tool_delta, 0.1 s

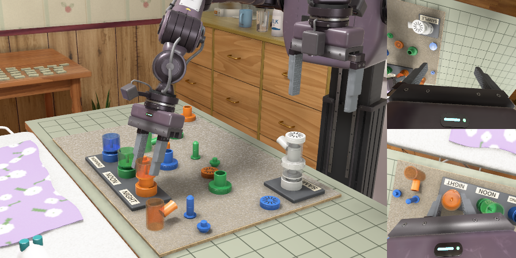R -95 433 945, -22 94 -27, -76 0 65, 40. L 222 247 834, 0 100 0, 61 0 -79, 110. Base. Camera 1371, 0 35 94, 100 -1 0

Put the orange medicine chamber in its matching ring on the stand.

R497500509500500500496 L500500500 B500500500
